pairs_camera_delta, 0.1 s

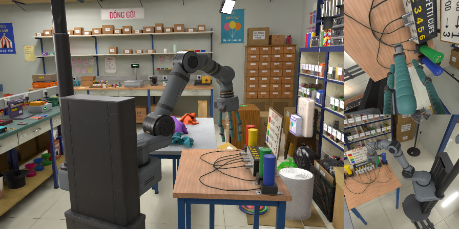R 285 110 1428, 14 97 19, 95 -18 25, 70. Base. Camera 591, -2 -98 -20

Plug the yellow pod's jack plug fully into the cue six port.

position x=-1 y=-1 z=+0 rotation rx=-0.1 ry=-0.1 rz=+0.2 | base forward=+0 left=+0 turn_left=+0.0
